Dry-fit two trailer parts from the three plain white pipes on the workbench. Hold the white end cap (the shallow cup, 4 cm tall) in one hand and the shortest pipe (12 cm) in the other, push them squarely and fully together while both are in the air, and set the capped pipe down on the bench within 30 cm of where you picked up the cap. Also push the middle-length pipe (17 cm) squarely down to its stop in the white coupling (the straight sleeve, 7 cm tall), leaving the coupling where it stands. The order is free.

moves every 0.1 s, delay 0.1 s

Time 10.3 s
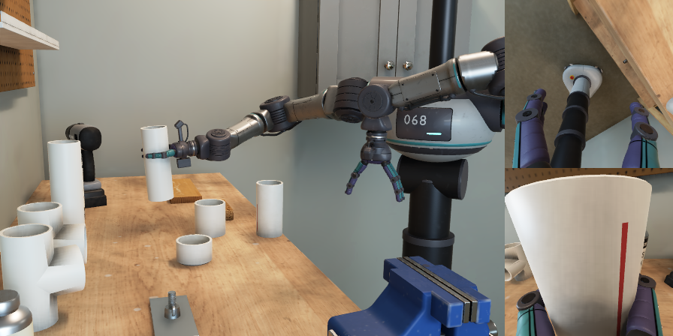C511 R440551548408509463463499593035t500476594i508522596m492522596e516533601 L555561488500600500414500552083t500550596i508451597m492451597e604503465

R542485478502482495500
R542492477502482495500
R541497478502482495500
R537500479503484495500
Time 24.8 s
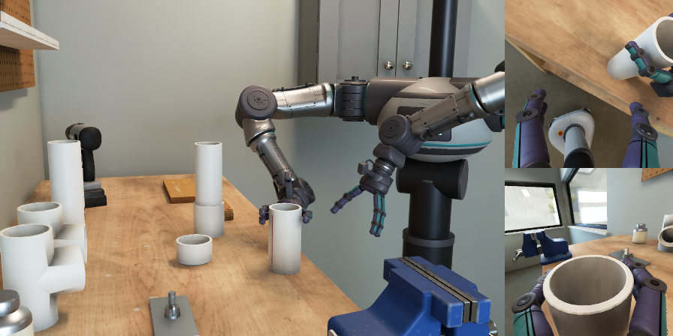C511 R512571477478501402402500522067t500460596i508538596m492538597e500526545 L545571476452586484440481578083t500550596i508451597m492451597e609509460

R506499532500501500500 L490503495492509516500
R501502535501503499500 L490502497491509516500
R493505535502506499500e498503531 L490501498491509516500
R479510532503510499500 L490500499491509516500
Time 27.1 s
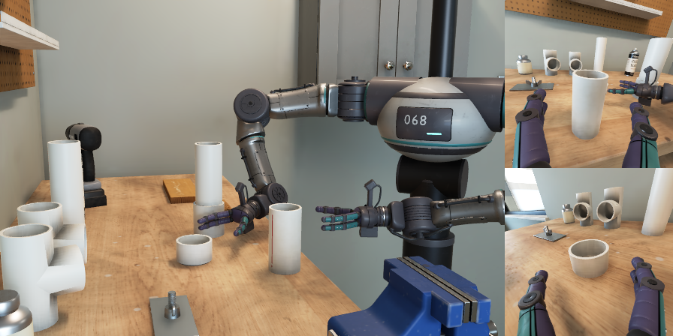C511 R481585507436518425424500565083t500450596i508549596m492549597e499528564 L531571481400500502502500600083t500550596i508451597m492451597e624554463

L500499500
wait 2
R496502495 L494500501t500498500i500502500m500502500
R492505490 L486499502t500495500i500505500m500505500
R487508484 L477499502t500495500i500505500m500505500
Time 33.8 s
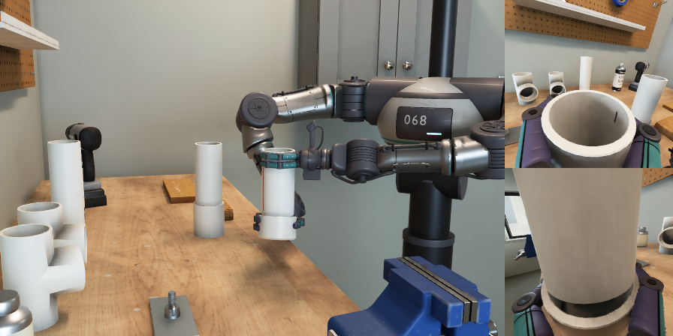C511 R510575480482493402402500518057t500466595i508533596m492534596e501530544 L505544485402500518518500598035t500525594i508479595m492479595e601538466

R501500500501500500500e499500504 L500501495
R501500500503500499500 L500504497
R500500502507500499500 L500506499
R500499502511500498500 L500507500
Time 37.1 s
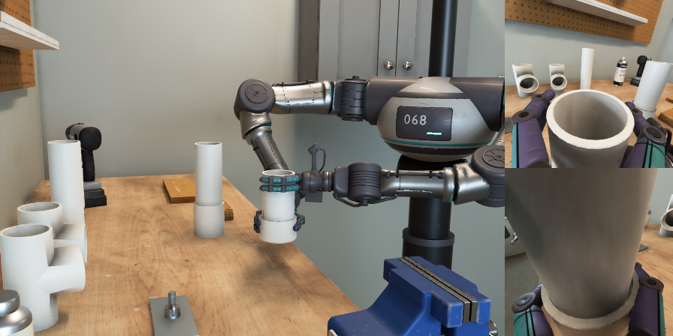C511 R510576480483517403402500518057t500466595i508533596m492534596e499523548 L506554484402500518518500598074t500544596i508458597m492458597e604550470

R500518498500494500500 L533499494
R500522498500493500500 L538496493
R500522499500493500500 L539492493
R500519499500494500500 L538487493
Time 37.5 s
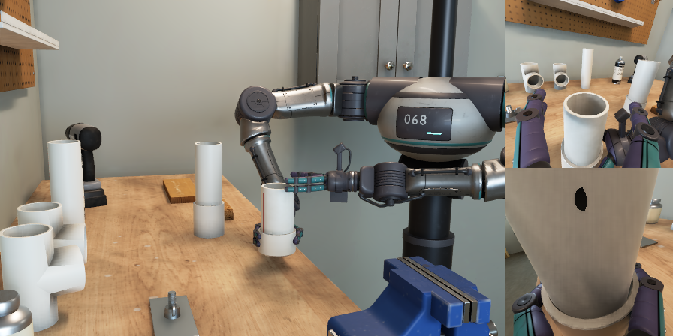C511 R510583480490517402400500510057t500466595i508533596m492534596e500527545 L519554482402501518518500598083t500549596i508450597m492450597e615546461

R500515499500496500500 L535484494
R500509500 L527485495
R500504500 L518489497
L508495499
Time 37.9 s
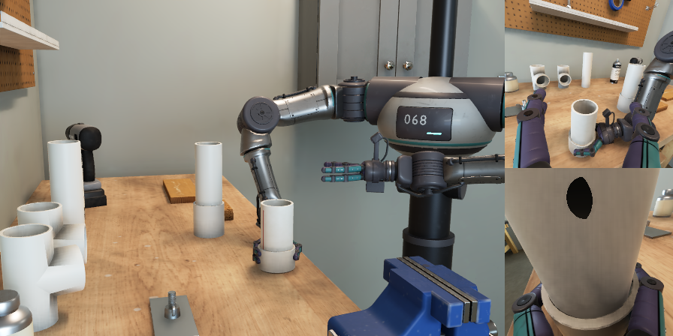C511 R510590479496517401400500504057t500466595i508533596m492534596e502532542 L533548479402501518518500598083t500550596i508450597m492450597e628539455

L502498500
hold
L500500500
R500501500t500533492i500471494m500471494
R500501501t500512500i500490500m500489500
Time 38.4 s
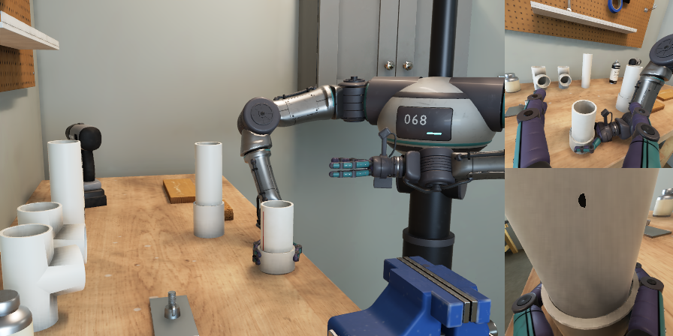C511 R510590479496517402400500504057t500466595i508533596m492534596e502532542 L536547479402500518518500598083t500550596i508450597m492450597e630537454

Rt500499500i500500501m500500501
Ri500500501m500500501
Ri500500501m500500501
R501500501t500501500i500499500
Rt500498500i500501500m500501500
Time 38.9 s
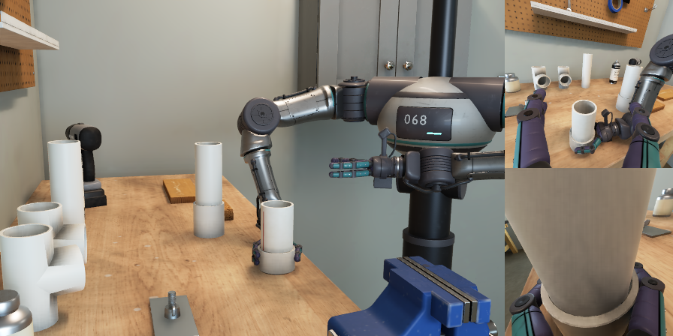C511 R510590479496517402400500504063t500463595i508536597m492538597e502532542 L535547479402500518518500598083t500550596i508450597m492450597e630537454

R500500502t500494501i500505500m500505500
R500499504t500490500i500510499m500510499
R501498510t500490500i500511499m500511499
R501496517t500492501i500509500m500507500
R501495527
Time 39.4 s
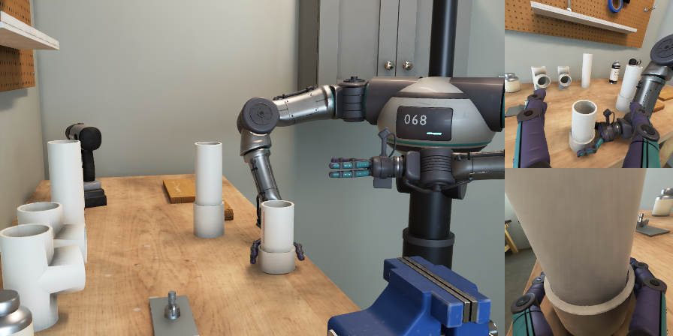C511 R510590481496517402400500504077t500456595i508543597m492544597e501532543 L535547479402500518518500598083t500550596i508450597m492450597e630537454

R501493534
R501490537
R501487537
R502485536
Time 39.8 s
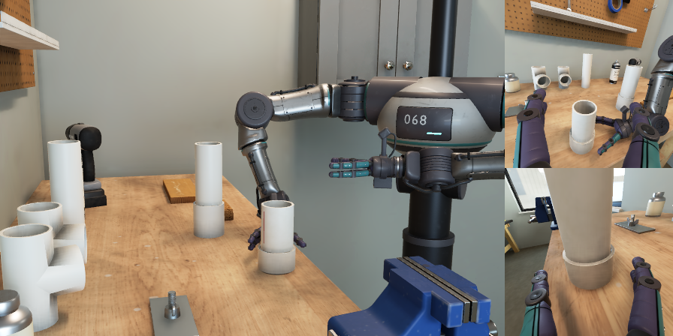C511 R510587495496517402400500504083t500449596i508550597m492549597e499528554 L535547479402500518518500598083t500550596i508450597m492450597e630537454

R502483533e501486542
R501485525e503489537
R501490516e504494527
R501495508
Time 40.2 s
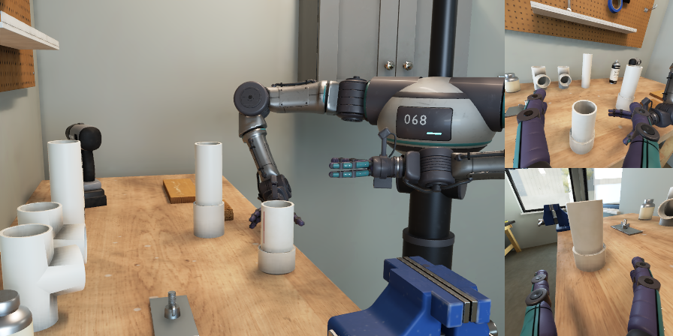C511 R511581508496517402400500504083t500450596i508550597m492549597e499523570 L535547479402500518518500598083t500550596i508450597m492450597e630538454

hold
hold
hold
hold
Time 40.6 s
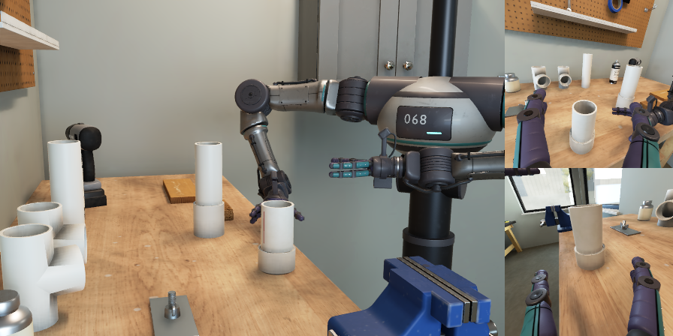C511 R511580510496517402400500504083t500450596i508550597m492549597e500522574 L535547479402501518518500598083t500550596i508450597m492450597e630538454

hold
hold
hold
hold
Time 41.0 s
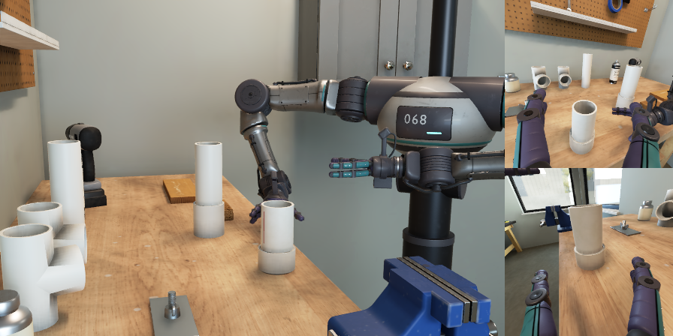C511 R511580510496517402400500504083t500450596i508550597m492549597e500522574 L535547479402501518518500598083t500550596i508450597m492450597e630537454

hold
hold
hold
hold
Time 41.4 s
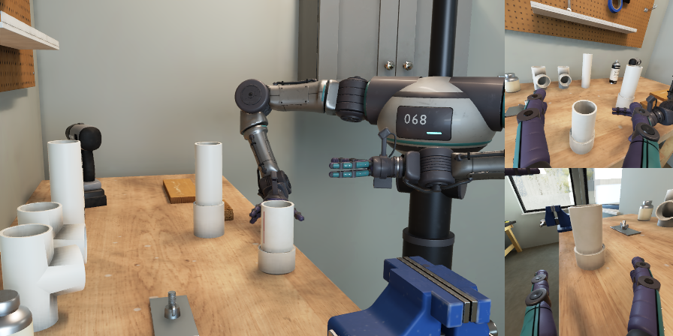C511 R511580510496517402400500504083t500450596i508550597m492549597e500522574 L535547479402500518518500598083t500550596i508450597m492450597e630537454

done
